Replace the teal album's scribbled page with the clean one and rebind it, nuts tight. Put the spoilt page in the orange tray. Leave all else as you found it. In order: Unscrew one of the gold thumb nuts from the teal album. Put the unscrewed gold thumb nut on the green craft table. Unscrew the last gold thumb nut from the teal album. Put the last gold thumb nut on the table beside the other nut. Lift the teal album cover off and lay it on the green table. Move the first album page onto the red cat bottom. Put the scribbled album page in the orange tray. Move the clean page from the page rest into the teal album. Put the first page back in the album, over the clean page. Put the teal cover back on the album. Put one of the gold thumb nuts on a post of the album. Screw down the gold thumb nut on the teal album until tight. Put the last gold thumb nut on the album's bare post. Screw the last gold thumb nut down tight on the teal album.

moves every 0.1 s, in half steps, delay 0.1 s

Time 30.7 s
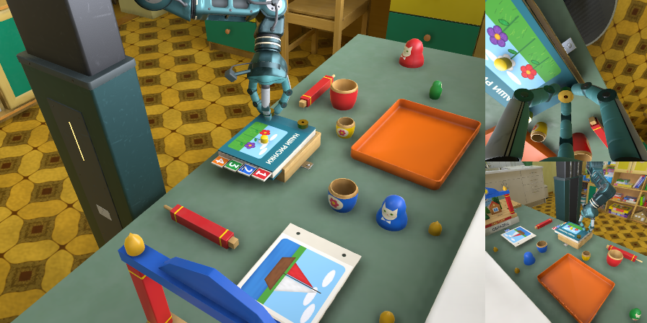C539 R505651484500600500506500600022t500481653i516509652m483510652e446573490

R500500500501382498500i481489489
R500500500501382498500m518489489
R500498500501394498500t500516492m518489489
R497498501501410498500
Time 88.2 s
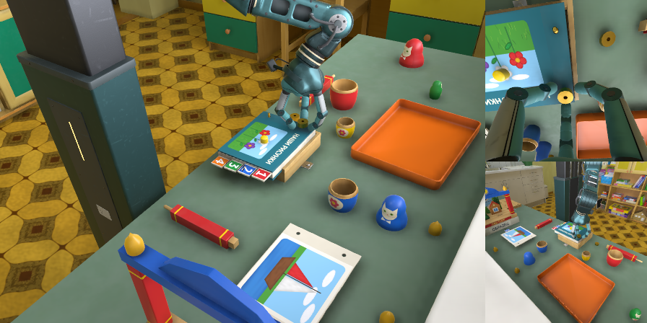C539 R524651470500600500598500518034t500474652i522513652m478513652e482566483

R501500498500612500500i496498500m504498500
R500500500502578501500t500505500i496497500m505497500
R498500499502538501500t500502499i498499499m503499499
R500500500500512500500t500507497i492495496m509495496
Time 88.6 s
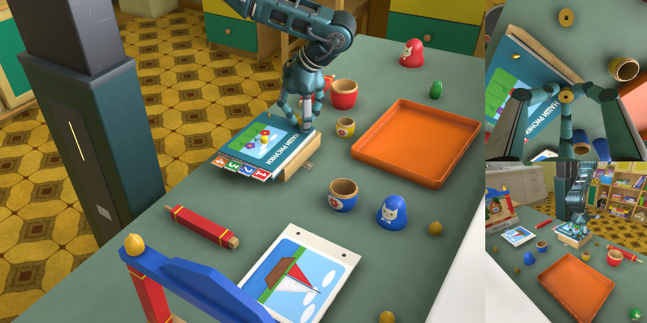C539 R524651469500600500589500454025t500479653i518510652m482510653e483564477

Rt500512494i485491492m516491491
Rt500512495i485491492
Ri486492493
R500498500500494500500t500511495m515491492
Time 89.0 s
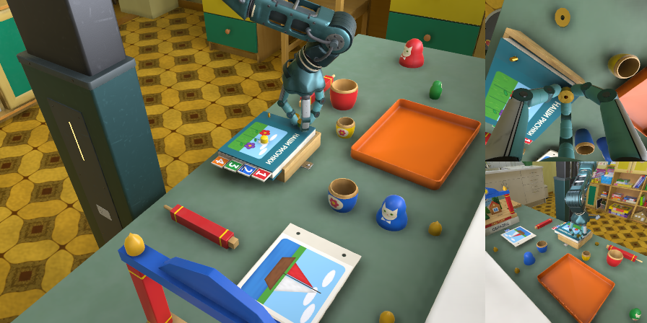C539 R524651469500600500588500452020t500482651i516509651m484509652e483564477

R500498500500458500500i486492493
R500498500500414500500t500512495i485491492m516491492
R499498502500388500500m516491491
R499500502500384500500t500513494i483490490m517490490
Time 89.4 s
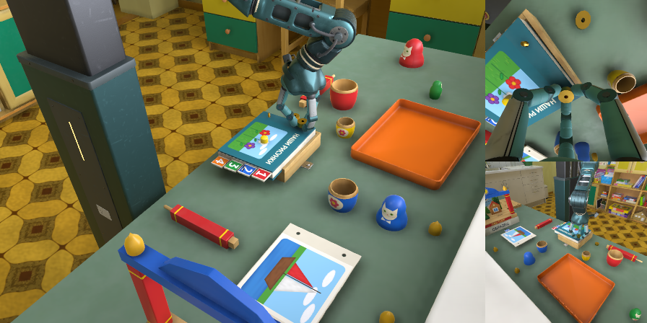C539 R524651469500600500599500489020t500482652i516509651m484509652e484564479

R499500502500382500500t500515493i481489489m519489489
R499500502500382500500t500515492m520488488
R499500502500382500500
R499500502500382500500
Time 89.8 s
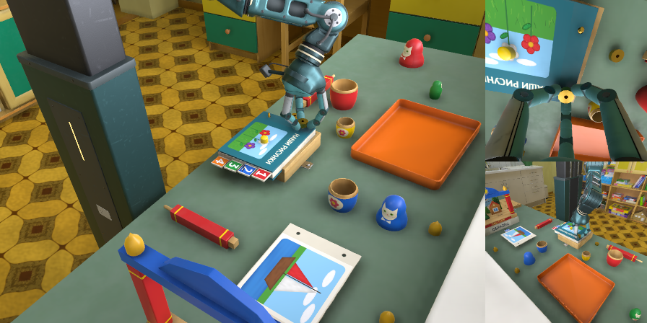C539 R524651469500600500567500574019t500482651i516509651m484509652e475569486

R499500502501382498500
R497500501501382498500
R498500499501382498500
R498500499501386498500t500512494i484491491m516491491
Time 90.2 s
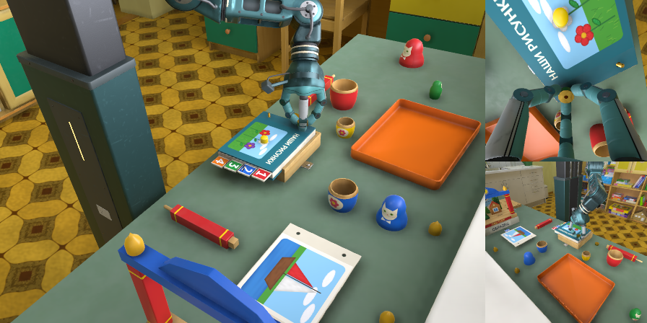C539 R524651469499600500500500600019t500482651i516509651m484509652e464573488

R498500499499420497500t500505498i494496497m506496497
Rt500499500i501500500m499500500
R499500502501530498500t500499500
R499500502502584501500t500498500i501501500m499501500
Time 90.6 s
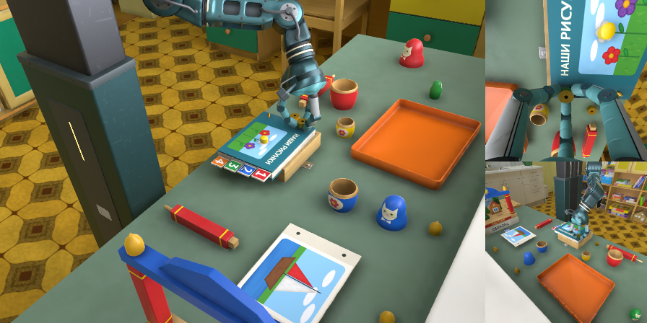C539 R524651469500600500464500593023t500480652i517510652m482510652e454575488

R501502503500612500500t500498500i502501500m499501500
R502500501500618500500t500496500i505503500m496502500
R502500501500618500500t500495500m495503500
R500498500499618502500
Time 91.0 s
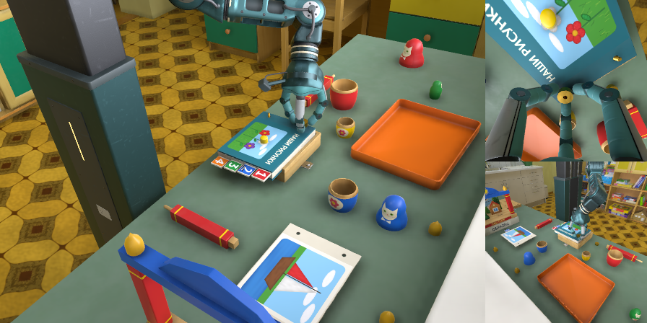C539 R524651470501600500543500590031t500476652i520512652m479512652e469572488

R501498498499618502500i502501500
R501498498500618500500i502501500
R501500498502618501500i501501501
R500500500502616501500t500501501i499500501m501499501
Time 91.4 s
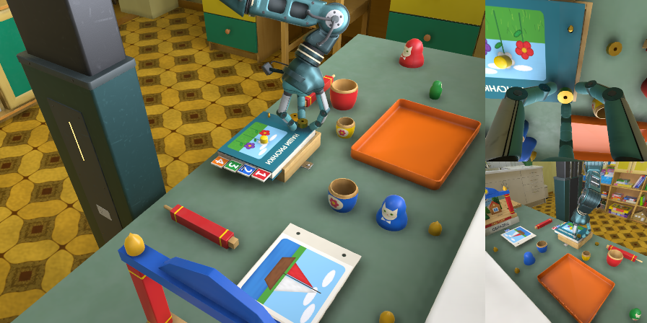C539 R524651470500600500596500528036t500474652i523513652m477513652e481566483

R503498499500616500500t500504500i494497500m504498500
R501498498500612500500t500504500i496498500
R498498499501578503500t500505500i496497500m505497500
Rt500504500i496498500m504497500
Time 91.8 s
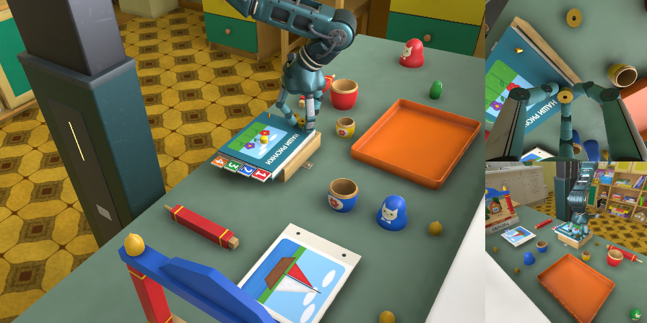C539 R524651469500600500592500460029t500477652i519511652m480512652e483564478

R499500502500470500500t500504500m504498500
R500502500501418498500t500503499i496498498m505497498
R501502503501388498500t500507496i489494494m511494494
R501500503500382500500t500513493i483490489m518490489
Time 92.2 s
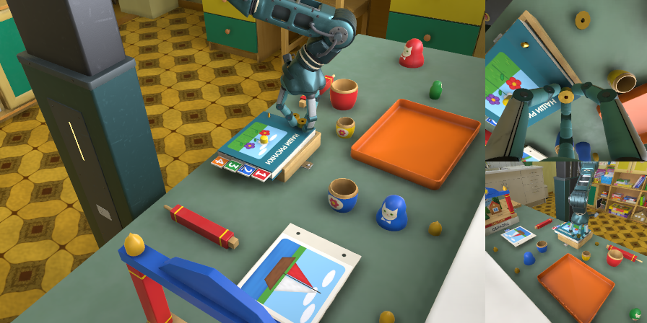C539 R524651469500600500599500489022t500481652i517510652m483510653e484564479

R499498502498382499500t500516492i481489488m520488487
R500498500498382499500t500515493i482489489
R500498500500382500500
R499498502500380500500m519489489
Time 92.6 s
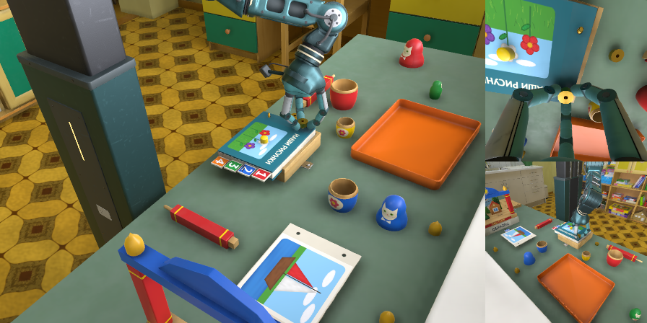C539 R524651469500600500575500566019t500482651i515509651m484509651e478568485

R499498502501382498500
R500498500501382498500
R500500500499382497500
R500498500499386497500t500512494i486491492m515491491
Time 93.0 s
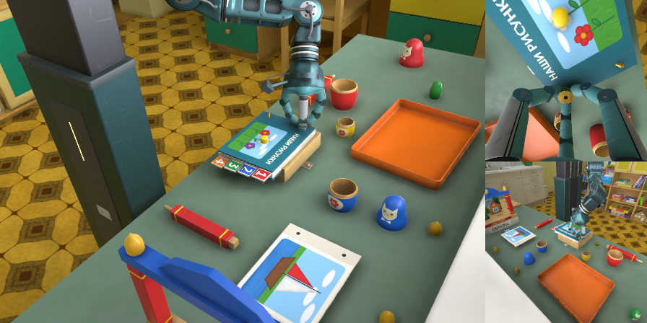C539 R524651469499600501500499600019t500482651i515509651m484509651e464573488

R500498500499422497500t500504498i494497497m506496497
Rt500499500i501500500m499500500
R499500502500530500500t500499500
R499500502502582501500t500498500i501501500m499501500
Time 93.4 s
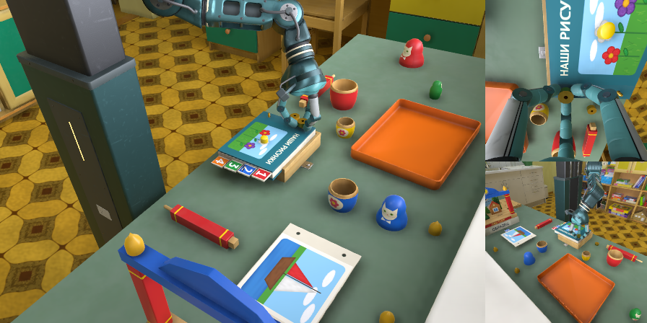C539 R524651469500600500458500591022t500480652i516509651m483510652e453576488

R500500500500612500500t500498500i502501500m499501500
R500500500499618502500t500497500i503502500m497502500
R500500500499618502500
R500498500499618502500t500497500i503502500m497502500
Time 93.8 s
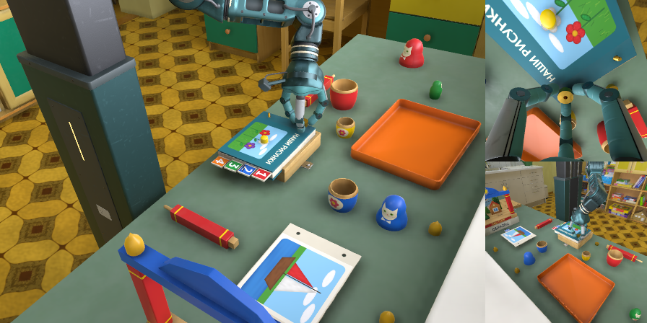C539 R524651470500600500533500594028t500477652i519511651m481511652e465573488

R500498500499618502500t500498500i503502500
R500498500502616501500t500498501i503502501m498501501
R501500498502616501500
R501500498500618500500t500501501i500500501m501499501
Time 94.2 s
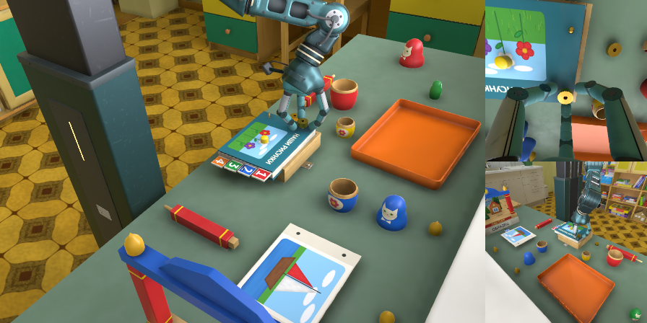C539 R524651470500600500596500528035t500474653i522513652m478513653e481566483

R501498498499618502500t500505500i497498500m505497500
R500498500500612500500t500506500i496498500
R500498500502578501500t500506500i496498500m505497500
Rt500504500i496498500m504498500
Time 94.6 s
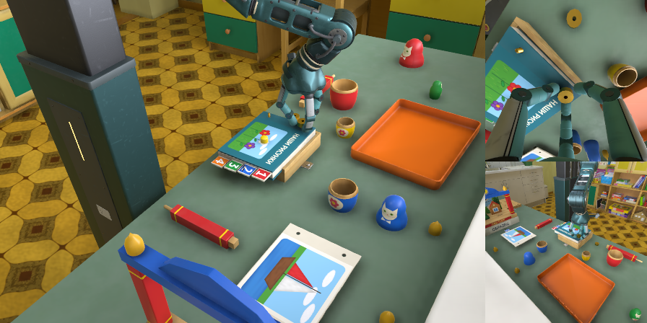C539 R524651470500600499592500460027t500479653i520511652m481511653e483564478

R500500500500470500500t500501499i498499500m502499499
R500502500500418500500t500505497i495497497m508496496
R499502502500388500500t500509495i490494494m512493493
R501500503500382500500t500512494i486492492m516491491
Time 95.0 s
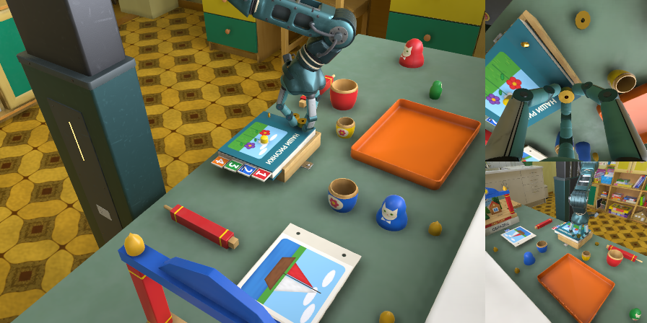C539 R524651469500600500599500488022t500481652i517510652m483510652e484564479

R499498502500380500500t500513494i485491492m517490490
R499498502500380500500t500514494i484490491m519489489
R499500502499380497500t500516493i482489490m520488488
R499500502499380497500
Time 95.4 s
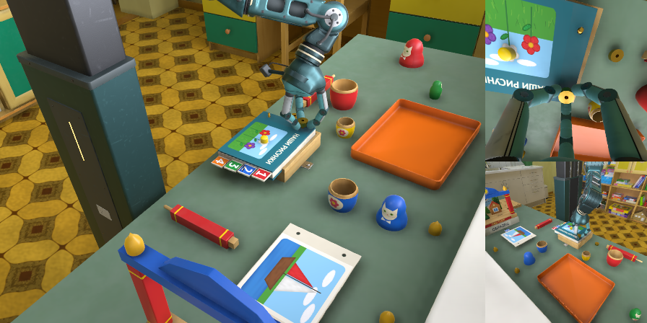C539 R524651469499600500575500566020t500482651i516509651m484509652e478568485

R499500502500382500500
R499500502500382500500
R499500502499380497500
R497500501499384497500t500513494i485491492m516490491
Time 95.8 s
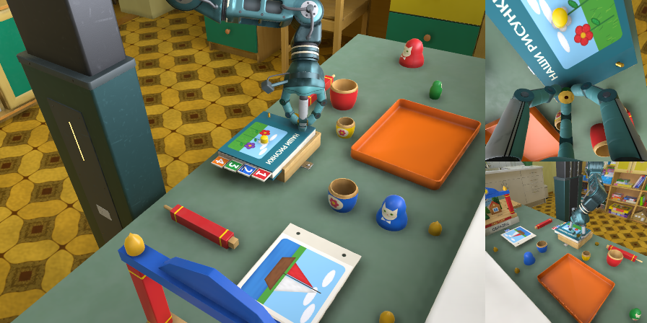C539 R524651469499600501501499600019t500483652i516509651m484509652e464573488

R497498501499420497500t500505498i494497497m506496497
R497500501499462497500t500499500i501500500m499500500
R497500501500488500500t500499500
R500500500500496500500t500498500i501501500m499501500
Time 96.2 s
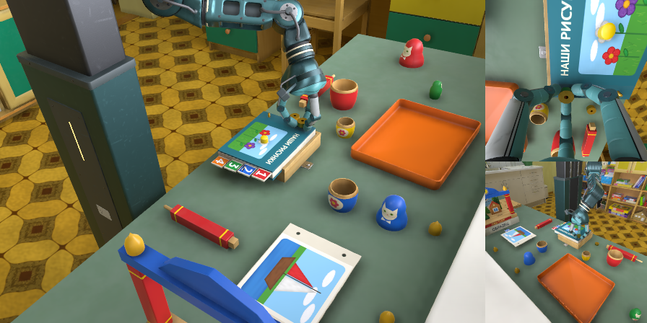C539 R524651469500600500455500589023t500480652i517510651m482510652e453576488

R500500500t500498500i502501500m499501500
Rt500495500i505503500m496502500
Rt500495500m495503500
Rt500496500i504502501
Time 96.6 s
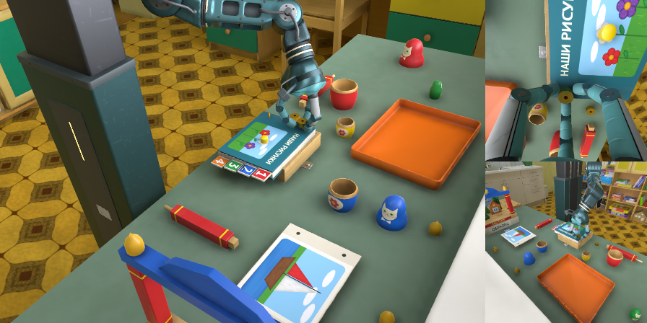C539 R524651469500600500454500589029t500477652i520511651m480511652e452576488

R502500501500504500500
R502500501500538500500t500499500
R502500501500582500500t500499500
R500500500500610500500
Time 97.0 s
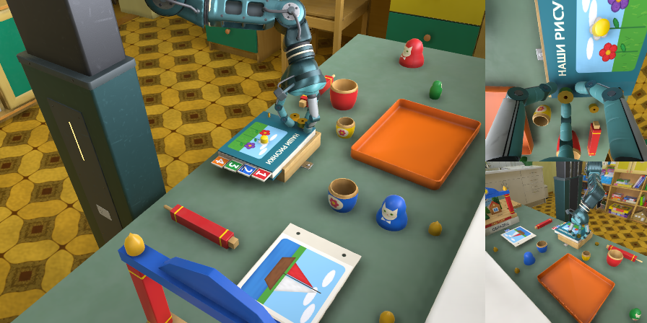C539 R524651470500600500470500596036t500474652i523513652m477513652e454575488

R500500500500618500500
R500498500499618502500
R500498500501618503500
R500498500501616503500
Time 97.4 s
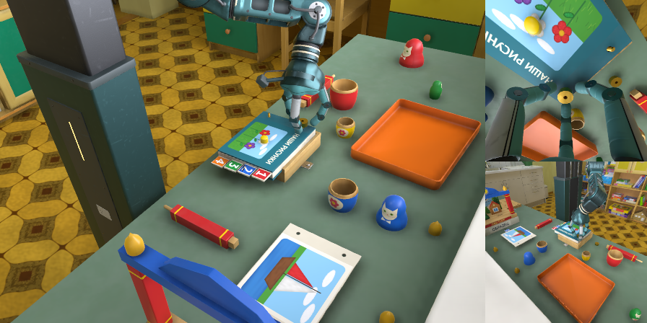C539 R524651470500600500550500586036t500474652i523513652m477513652e469572488

R501500498500618500500
R503500499500618500500
R501498498500618500500t500501500i499499500m501499500
R501498498499616502500t500505500i496498500m504498500
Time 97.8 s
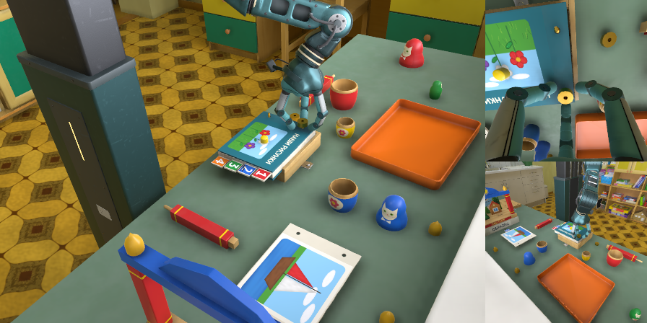C539 R524651470501600500600499510036t500474652i523513652m477513652e483565482

R500500500502614501500
R500500500502584501500t500505500i496498500m504498500
R498500499500540500500t500505500i496498500m504498500
R500500500500476500500i496498500m504498500
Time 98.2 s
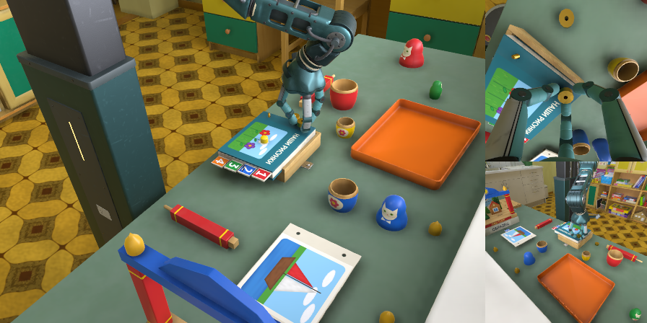C539 R524651469500600500589500454027t500479652i519511652m481511652e483564477

R500500500500420500500t500503499i496498498m504498498
R502500501500390500500t500508496i489493494m511494494
R499500502500382500500t500514493i482489489m518489489
R499500502500382500500t500516492i480488488m520488488
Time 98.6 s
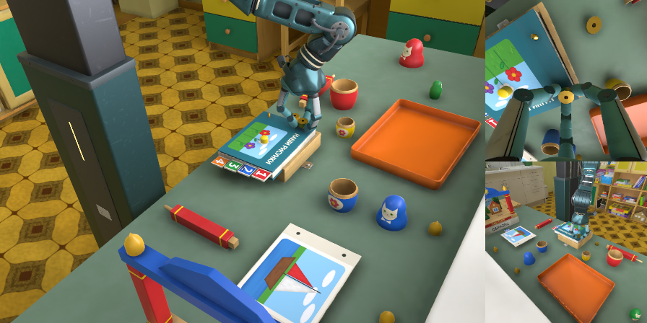C539 R524651469500600500598500518020t500482652i516509651m484509651e483565482

R500498500500384500500
R500496500500416500500m519489489
R499490502500458500500i481489489
R499484502500488500500
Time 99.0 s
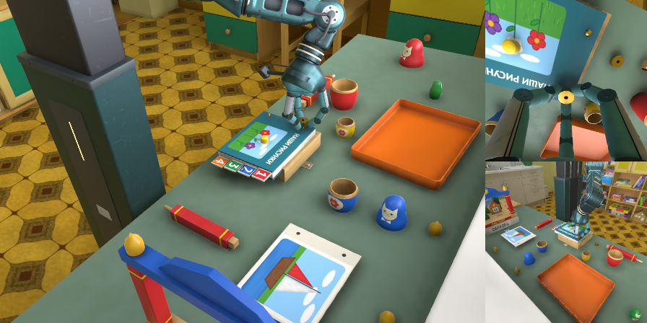C539 R524650470500600500571500570019t500482652i515509651m484509651e476569486

R500478500
R498484499
R498492499
hold
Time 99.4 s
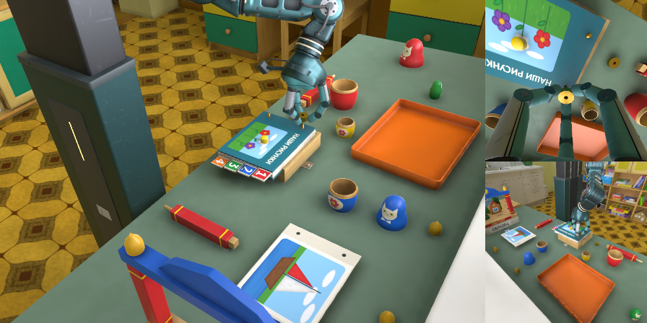C539 R524647469500600500571500571019t500482652i515509651m484509651e474570486

hold
R505496504500492500500
R506492510500484500500
R509488518500470500500
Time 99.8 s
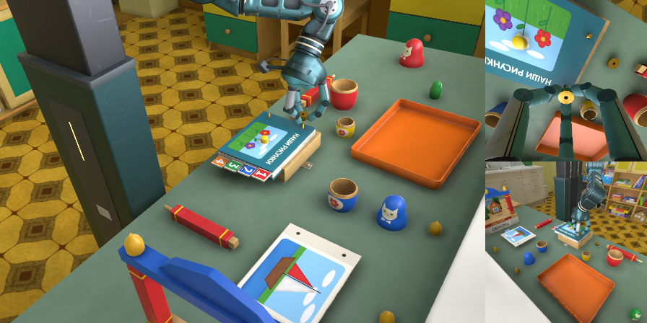C539 R524647470500600500568500573019t500482652i515509651m484509651e474570487

R511484523500458500500
R516482530500446500500
R520482536500436500500
R521490539500432500500
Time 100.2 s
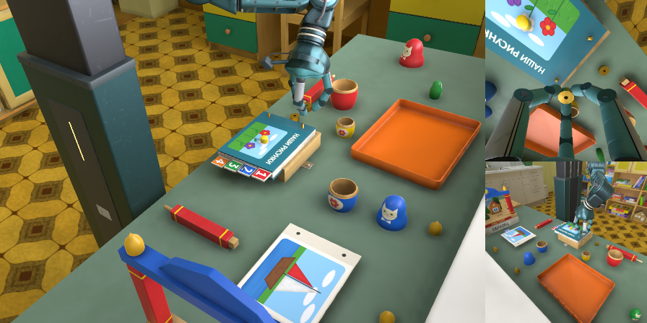C539 R527643475499600500541500591019t500482652i515509651m484509651e471571489

R520498541501432498500
R520510541501432498500
R521518539501432498500
R517530537500432500500
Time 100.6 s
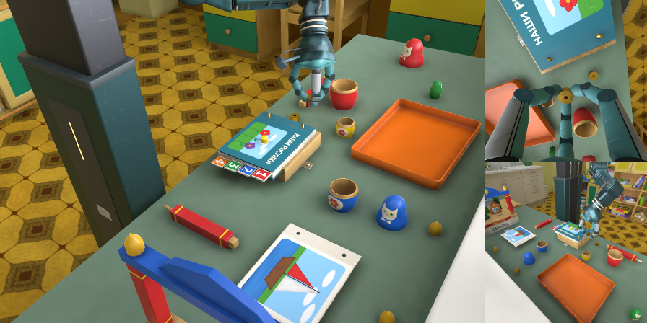C539 R532644485500600500487500599019t500482652i515509651m484509651e466572493

R517538535500432500500
R516546530501432498500i482488489m518488490
R515552525501434498500
R511552519501440498500t500516492i482488489m518488490
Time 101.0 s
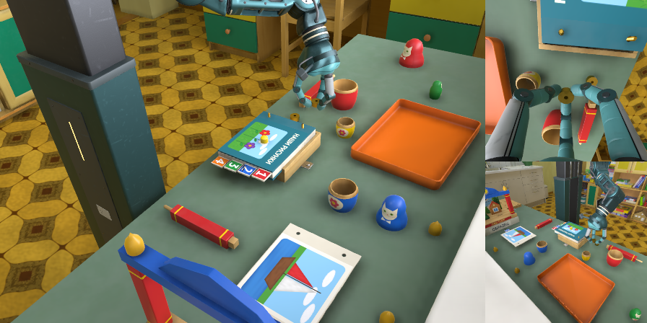C539 R535654491499600499442500582019t500482652i515509651m484509651e465573494

R510550516501448498500i482488489m518488489
R507544512501462498500i482488489m518488489
R505538507501476498500i482488489m518488489
R501528503501488498500i482488489m518488489
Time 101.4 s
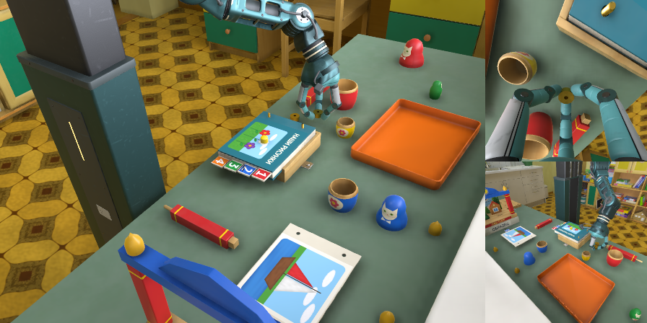C539 R537663494500600499421500561019t500482652i515509651m484509652e467572494

R500520500i482488489m518488489
R500512500i482488489m518488489
R500508500t500512494i486491492m514491492
Rt500504498i495497498m505497498
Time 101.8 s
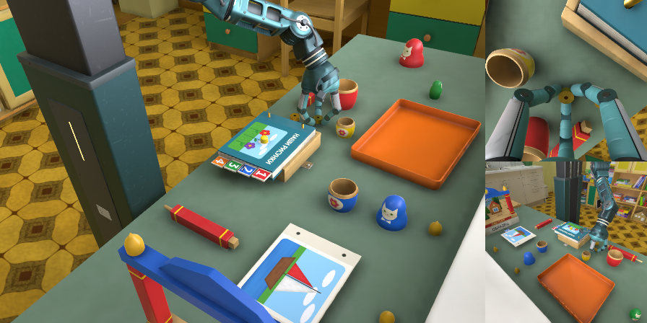C539 R537666494500600500420500560019t500482651i515509651m484509651e469571494

Rt500499500i501500500m499500500
Rt500499500m499501500
Rt500498500i501501500m498501500
Rt500498500i502501500m498501500
Rt500494500i505503500m495503500
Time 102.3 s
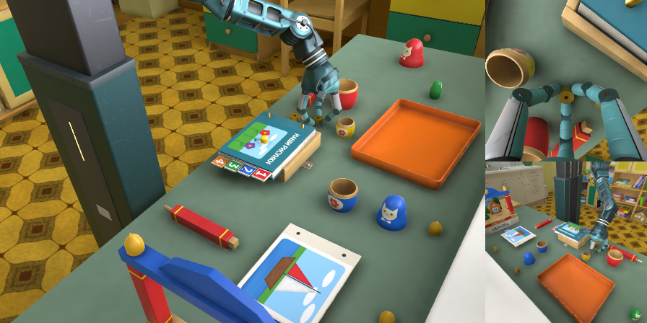C539 R537666494500600500420501560023t500480652i517510652m482510652e469571494

Rt500493501i506504501m494503501
Rt500492501i507504501m493504501
Rt500493501i506504501
Ri505503501m495503501
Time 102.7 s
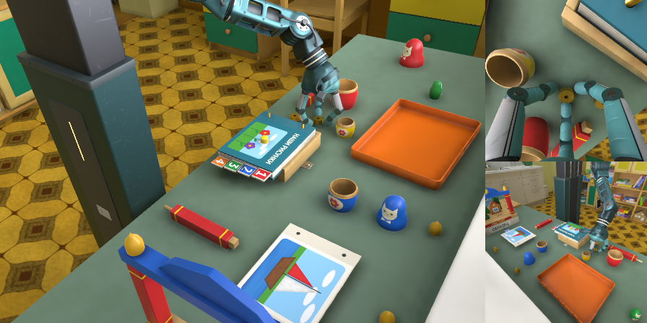C539 R537666494500600500420501560037t500473652i523513652m477513652e469571494

Rt500498501i502501501m498501501
Rt500506499i493496498m507496498
Rt500513495i484491493m516491493
Rt500518492i478488489m521488489
Rt500497501i505503502m495503502
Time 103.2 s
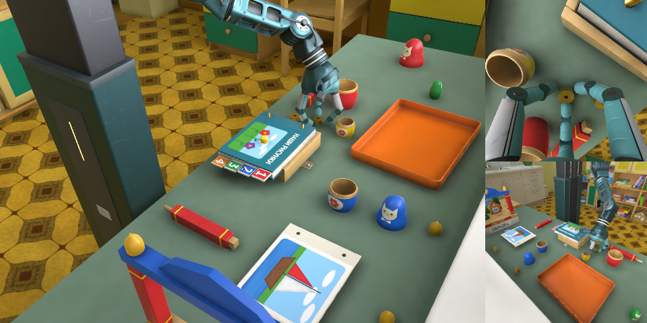C539 R537666494500600500420501560027t500477651i518511650m482511650e469571494

Rt500492504i509505505m491505505
Rt500491504i511506505m489506505
Rt500493503m493504503
R498498499
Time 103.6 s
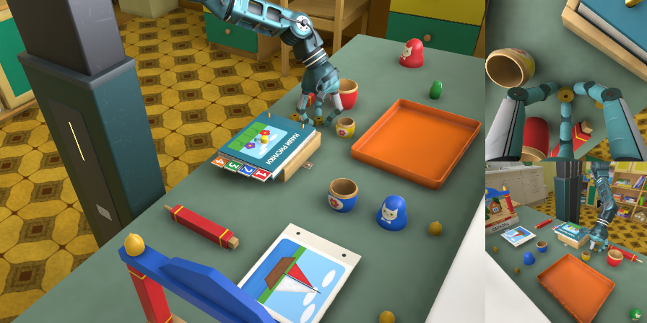C539 R537666494501600500420501560036t500473653i522513652m478513652e469571495

R498490499
R498474499500502500500t500501500
R497456496500504500500t500500499i500500499m500500499
R489438490500510500500t500501499
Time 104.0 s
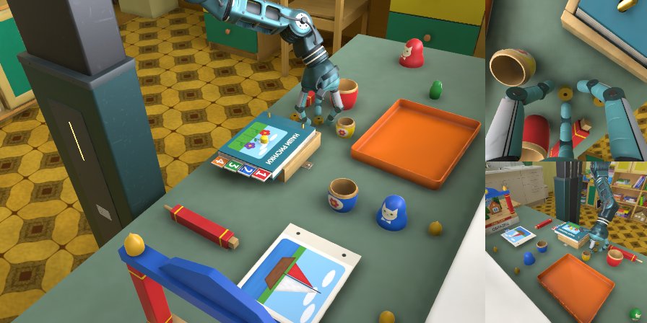C539 R537664494500600500420500560043t500470654i526515654m474515654e467572494

R481424484500514500500
R469418476502520501500
R460420467501524503500
R447434454499526502500
